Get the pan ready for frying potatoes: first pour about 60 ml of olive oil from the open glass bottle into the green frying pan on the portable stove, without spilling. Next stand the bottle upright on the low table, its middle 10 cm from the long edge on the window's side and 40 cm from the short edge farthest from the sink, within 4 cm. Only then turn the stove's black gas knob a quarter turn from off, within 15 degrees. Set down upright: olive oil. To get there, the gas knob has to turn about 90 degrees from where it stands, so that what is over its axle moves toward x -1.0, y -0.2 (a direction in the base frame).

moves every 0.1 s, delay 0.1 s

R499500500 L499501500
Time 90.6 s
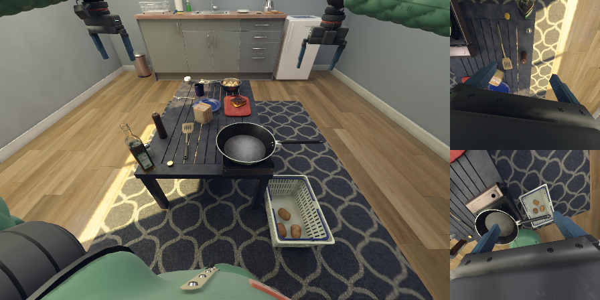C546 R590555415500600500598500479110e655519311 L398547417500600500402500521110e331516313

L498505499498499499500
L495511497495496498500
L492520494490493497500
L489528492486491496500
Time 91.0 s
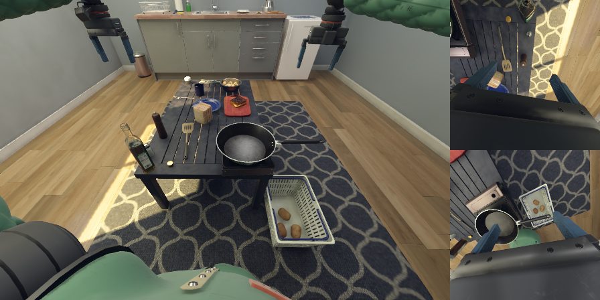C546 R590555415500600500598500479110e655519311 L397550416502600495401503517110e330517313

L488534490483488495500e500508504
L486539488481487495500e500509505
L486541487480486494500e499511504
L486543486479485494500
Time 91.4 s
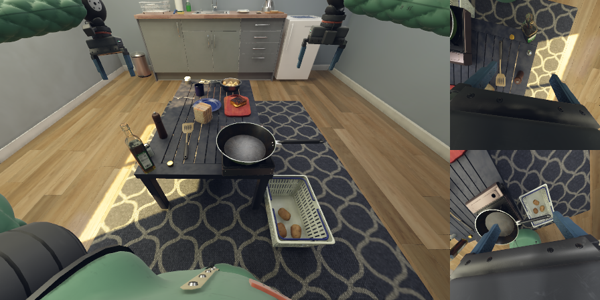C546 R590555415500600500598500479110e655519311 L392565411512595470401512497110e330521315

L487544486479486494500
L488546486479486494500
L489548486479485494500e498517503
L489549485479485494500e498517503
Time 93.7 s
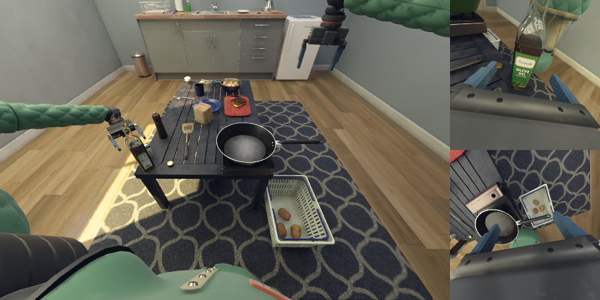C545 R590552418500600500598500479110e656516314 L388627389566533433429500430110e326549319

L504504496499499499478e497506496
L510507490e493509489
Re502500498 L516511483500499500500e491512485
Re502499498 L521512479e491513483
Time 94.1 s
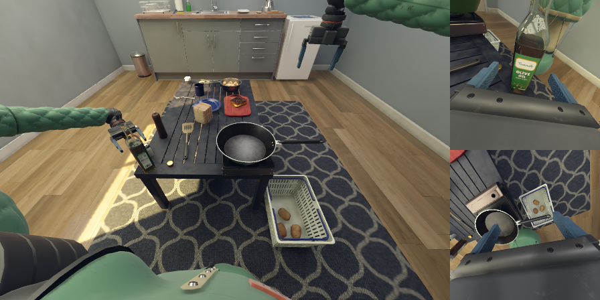C546 R590555415500600500598500479110e655519311 L391632383567532433429500429093e324555314

L522513477e492512484
L521512478500499500500
L516509484
L511506489500500500460
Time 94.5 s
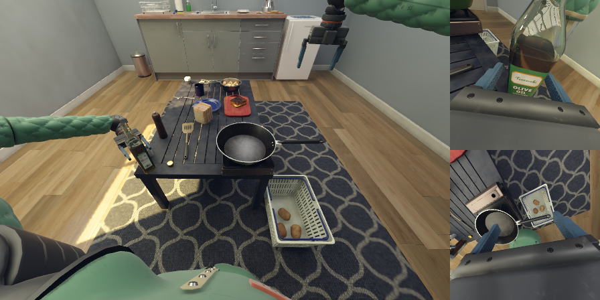C546 R590555415500600500598500479110e655519311 L401636373567533434430500429088e321560309

L506504493500500500460
L504503496500500499460
L502503498500500499460
L500503500500500500490
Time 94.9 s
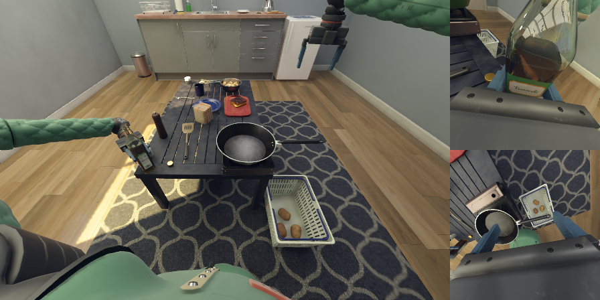C546 R590555415500600500598500479110e655519311 L404637371567533434430500429061e321560307

L499503500500500500490
L499503500500500499490
hold
hold
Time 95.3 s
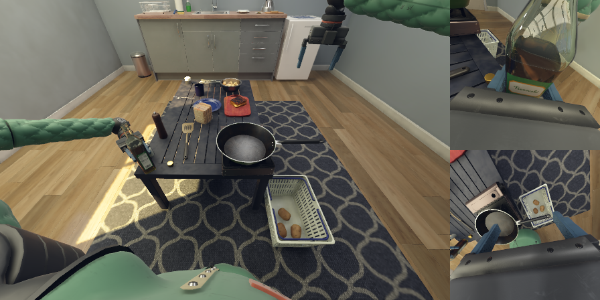C546 R590555415500600500598500479110e655519311 L403637371567533434430500429062e321560307

L500495501
L500487501
L500475501
L499468500500500500500
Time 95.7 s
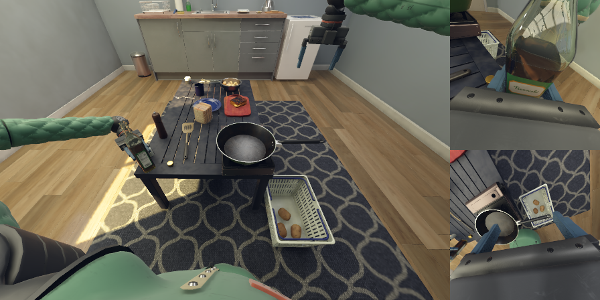C546 R590555415500600500598500479110e655519311 L404634370568533434430500429062e320560306

L498471500
L499480501
L500490501
L499496501
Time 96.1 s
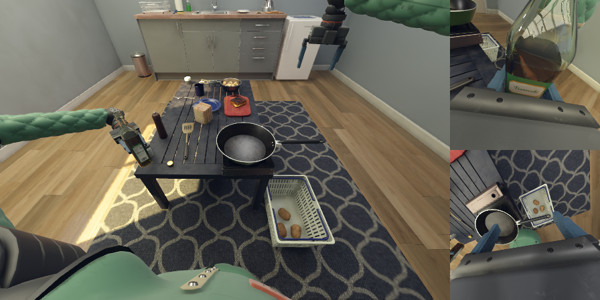C546 R590555415500600500598500479110e655519311 L404623371567533434430500429062e318558302

hold
hold
L502493501
L505484503501499499500
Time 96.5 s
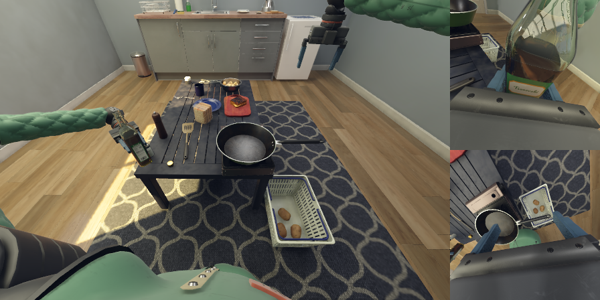C546 R590555415500600500598500479110e655519311 L404623371568533434430500429062e318558302

L511475506502498498500
L518470509503498497500e500493502
L529469514504496496500e502492507
L537470518505494495500e504494509
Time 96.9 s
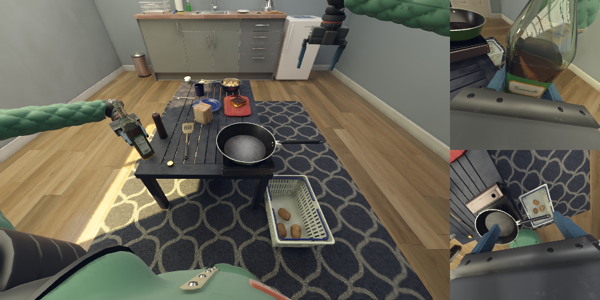C546 R590555415500600500598500479110e655519311 L411611374570533437432505427062e318557301

L541476520506492494500e507495512
L545480523508491493500e507495515
L546485524508490493500e509494517
L547489524508490494500
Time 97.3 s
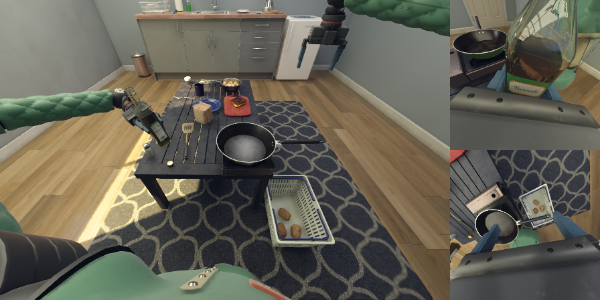C546 R590555415500600500598500479110e655519311 L429602383580532449442519421062e320554307

L548493524509490495500
L549496525510489494500
L549497525510489494500e511507520
Re503503498 L548498525509489495500e513512521
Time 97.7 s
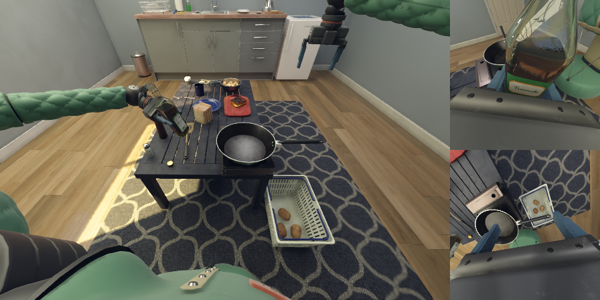C546 R590555415500600500598500479110e655519311 L451599393589531466457534417062e325554315

L549500525510489495500e514513521
Re503501498 L549500525511489495500e516516523
L548500525511489496500e517525522
L546500524511489497500e519530522
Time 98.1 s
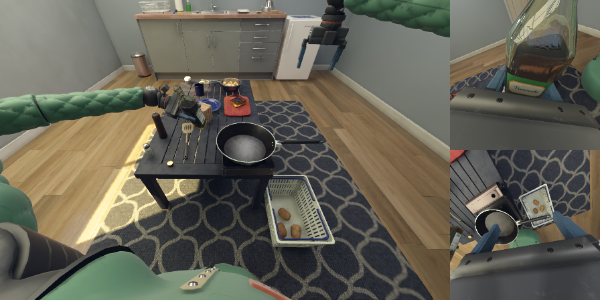C546 R590556415500600500598500479110e655519311 L472599404595529485472549418062e331560324

L547501524512489496500e521531523
L547501524512490496500e524533524
L547501525513490497500e528534525
L547502525514490498500
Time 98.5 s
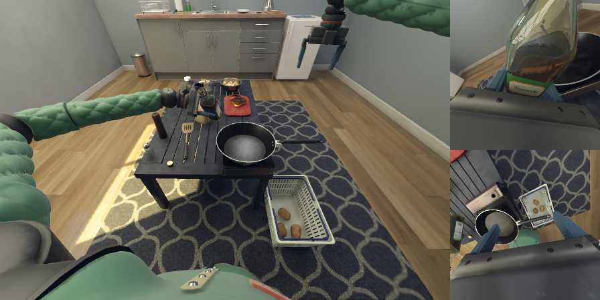C546 R590555415500600500598500479110e655519311 L493599415597525504487564424062e339573334

L546503524515490498500
L545504523515491498500
L542506521516492499500
L538506519517493499500
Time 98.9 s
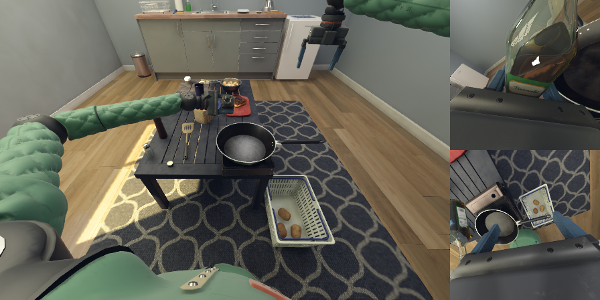C546 R590556415500600500598500479110e655519311 L513601425595520523498579439062e352581345

L533505517517494499500
L529506515518495500500
L520504510517496501500
L513502507516497501500
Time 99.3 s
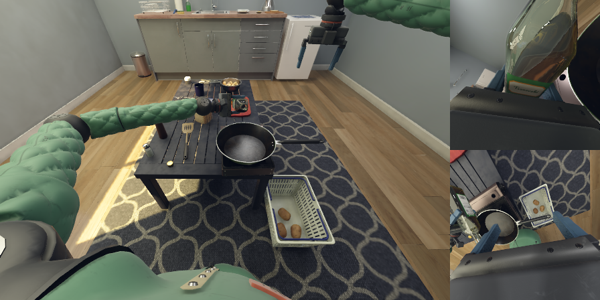C546 R590557416500600500598500479110e655520312 L527605434593513534502592461062e364587355

L505499504514499501500
L501499501512500500500
L499499499510500500500
L499499499508500500500
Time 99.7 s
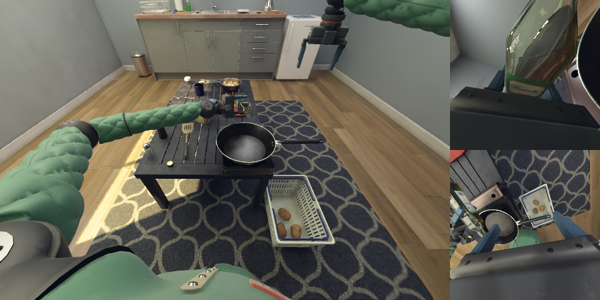C546 R590556416500600500598500479110e655520312 L530605435592507538501598480062e368593356

L499497500506500500500
L499499500505500500500
L499499500505500500500
L499499500504500500500
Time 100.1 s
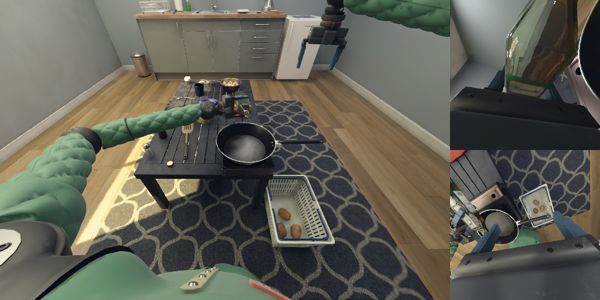C546 R590556416500600500598500479110e655520312 L530605435592504538501599488062e368600354

hold
L499498499502500499500
hold
L499499500501500500500
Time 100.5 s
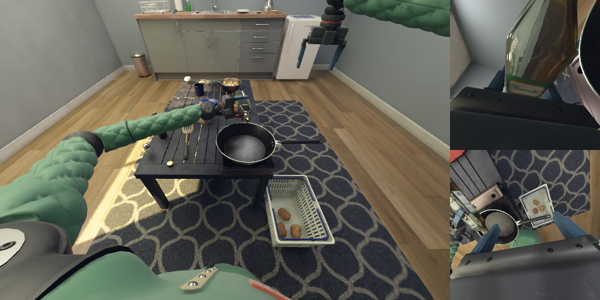C546 R590557416500600500598500479110e655520312 L530604435592503538501600491062e369603353

hold
hold
hold
hold
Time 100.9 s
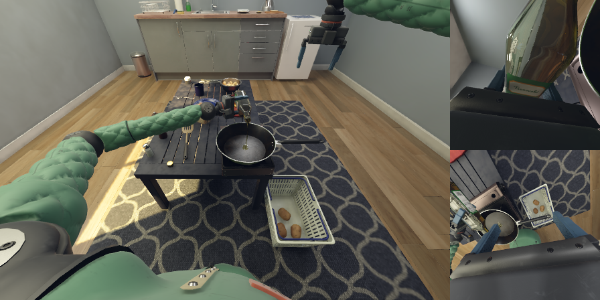C546 R590557416500600500598500479110e655520312 L530605436592503539500600492062e369603353

L498498499
L498497499
hold
hold
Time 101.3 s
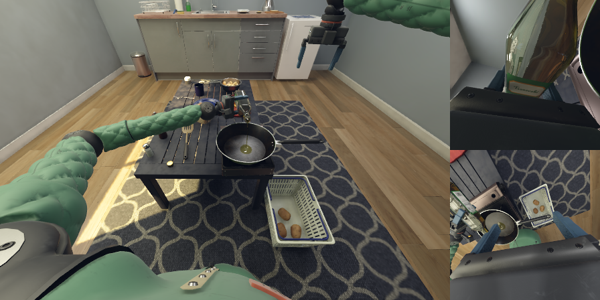C546 R590556416500600500598500479110e655520312 L530604435592503539500600492062e369602353

L499499500
hold
hold
hold
